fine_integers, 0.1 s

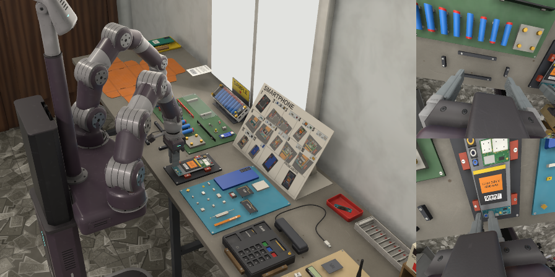R 354 98 42, 0 0 -100, 1 -100 0, 15. L 407 349 134, 0 0 -100, 0 -100 0, 94. Base. Camera -323 -1472 1354, 38 72 -58, 89 -46 0
35385,9773,4206,31400,171,-38,1526,40718,34889,13416,31414,0,-35,9400,0,0,0

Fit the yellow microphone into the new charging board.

35669,8968,5425,31337,1814,-51,1526,40686,34863,13437,31428,0,-32,9400,21,-14,0
